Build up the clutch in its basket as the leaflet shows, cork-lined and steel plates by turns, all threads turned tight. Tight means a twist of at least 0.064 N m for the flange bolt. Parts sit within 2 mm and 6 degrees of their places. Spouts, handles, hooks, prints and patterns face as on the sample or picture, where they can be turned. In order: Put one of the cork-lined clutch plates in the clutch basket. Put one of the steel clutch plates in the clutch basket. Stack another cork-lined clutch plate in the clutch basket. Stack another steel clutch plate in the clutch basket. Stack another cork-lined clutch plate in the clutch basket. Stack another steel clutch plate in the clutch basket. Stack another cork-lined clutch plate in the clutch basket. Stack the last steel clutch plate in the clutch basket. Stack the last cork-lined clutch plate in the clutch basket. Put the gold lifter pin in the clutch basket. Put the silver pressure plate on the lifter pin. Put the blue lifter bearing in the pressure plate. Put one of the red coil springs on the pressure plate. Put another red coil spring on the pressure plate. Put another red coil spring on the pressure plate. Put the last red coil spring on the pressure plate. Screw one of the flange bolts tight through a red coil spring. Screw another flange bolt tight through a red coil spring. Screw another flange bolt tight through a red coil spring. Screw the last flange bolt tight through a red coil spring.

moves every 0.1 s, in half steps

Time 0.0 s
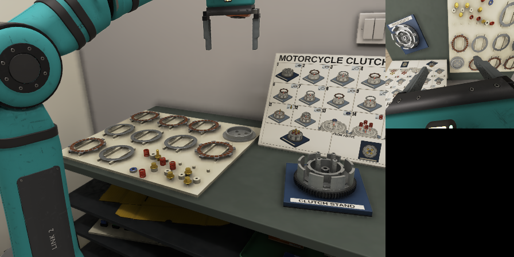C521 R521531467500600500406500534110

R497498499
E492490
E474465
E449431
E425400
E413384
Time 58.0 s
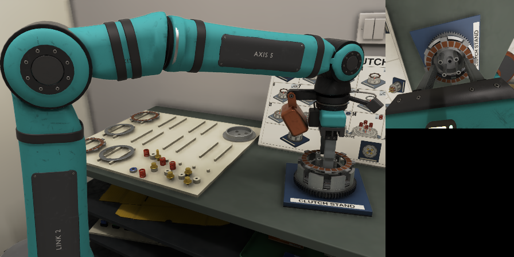C521 R571592425500600500475500403065

R498512499
R498512499
R498510499
R498508499
hold
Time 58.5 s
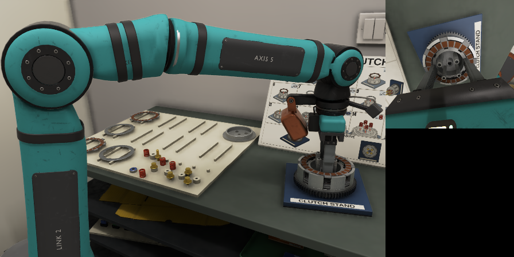C521 R571595425500600500475500403065

hold
hold
R498496499500500500494
hold
hold
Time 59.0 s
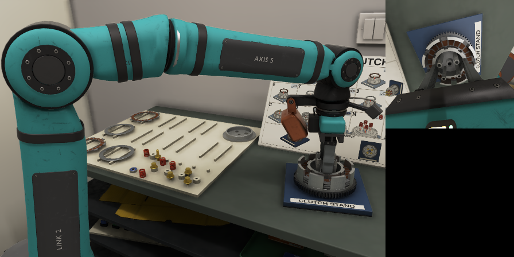C521 R571595425500600500475500403059

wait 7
R496482499
R496464499
R490438503
R477424506500502500500
R447434520500504500500
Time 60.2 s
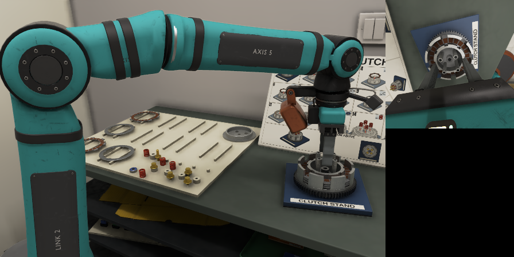C521 R570589425500600500475500403059

R415458532500508500494
R386484545500510500500
R367500553500512500500
R358506556502512499500
R356508557502512499500
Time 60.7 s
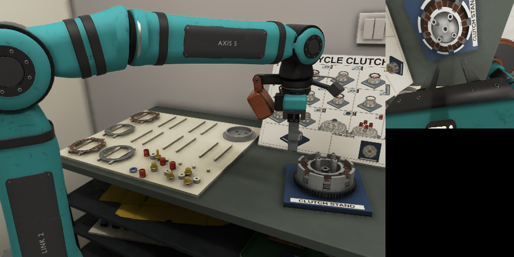C521 R551584433500600499469500405053

R355510558502512499500
R355510559500512500500
R355512557500512500500
R355510558501512502500
R355510558503512501500
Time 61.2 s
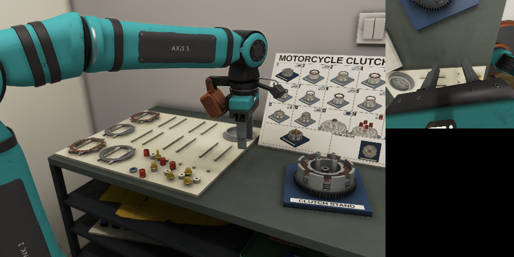C521 R524587444501600499461500408053

R355510558503512501500
R353512558501512502500
R353510558501512502500
R355512558501512502500
R355510559501512502500
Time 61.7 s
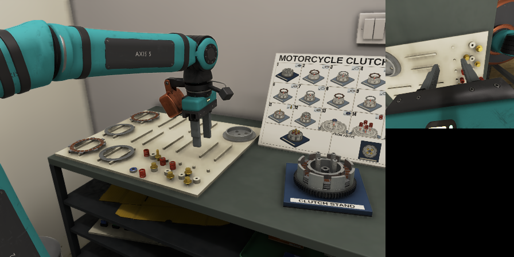C521 R497589456501600499454500411053

R356510556501512502500
R356510557501512502500
R356512558501512502500
R354512559501512502500
R354510560501514502500
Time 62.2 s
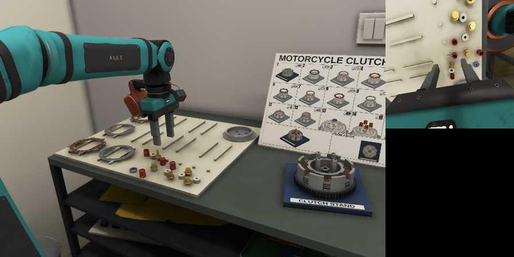C521 R470592467501600499447500415053

R356510559501514502500
R356514557501512502500
R359520556501512502500
R373532552501512502500
R391542544501510502500
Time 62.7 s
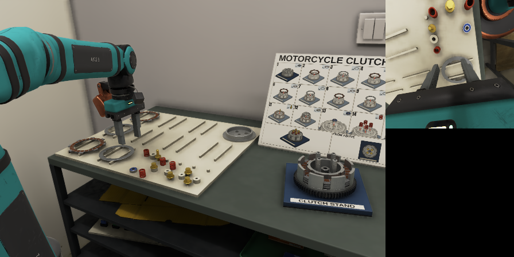C521 R443595478501600499440500420053

R420542533501508502500
R446536522
R470522511
R485512504
hold
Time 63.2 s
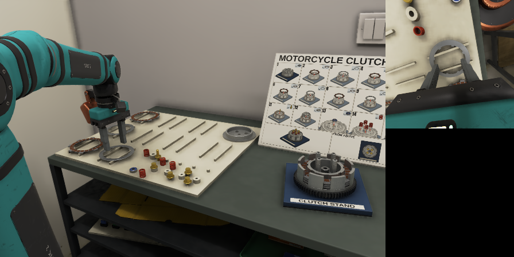C521 R433601482501600500437500422053

hold
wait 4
R502498499
R503498497
hold
hold
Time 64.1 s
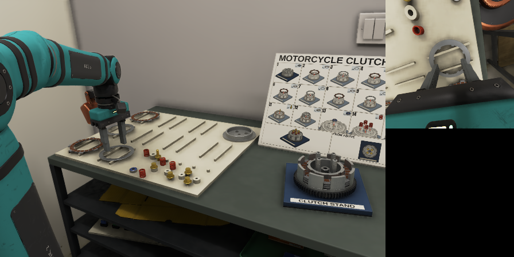C521 R433602482500600500437500422053

hold
hold
R499504498
R499512498
R500520497
R500526497
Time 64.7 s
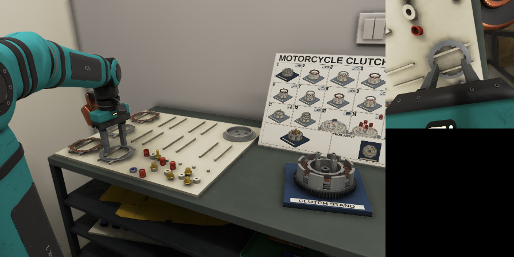C521 R433604482500600500437500422053

R500524497
R502520499
R502512499
R500506497500502500514
hold
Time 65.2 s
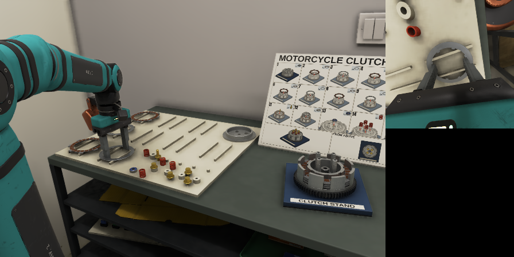C521 R433607482500600500437500422064

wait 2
R499498498
R499484498
R499470498
R502460499
R502458499
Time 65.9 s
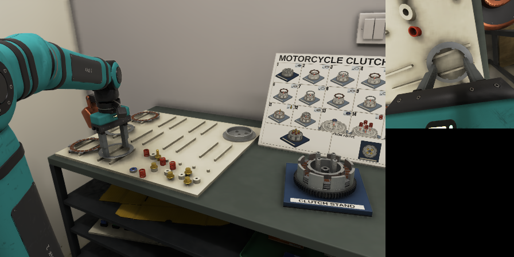C521 R433604482500600499437500423064

R502468499
hold
hold
hold
hold
R511486494
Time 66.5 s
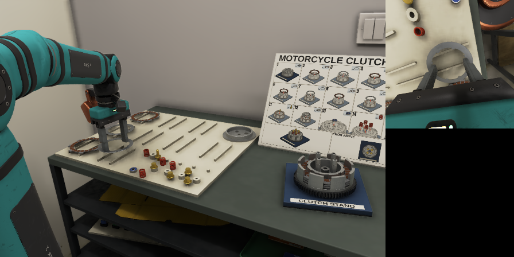C521 R433601482500600500437500423064

R525474487
R555454476
R582440464
R607440454
R623446446
